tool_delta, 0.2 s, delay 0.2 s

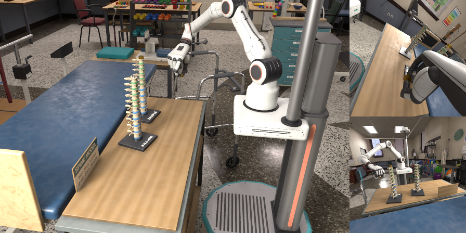R 34 685 1765, -4 99 -11, -53 -11 -84, 10, tips 25 43 154, 25 86 156, 9 64 89, -14 60 80, -31 59 73. Base. Camera 903, 0 48 88, 100 0 0

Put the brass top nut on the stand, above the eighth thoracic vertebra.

R476586415496502483490t500505498i501494498m500500500r500500500l501500500 B500500500
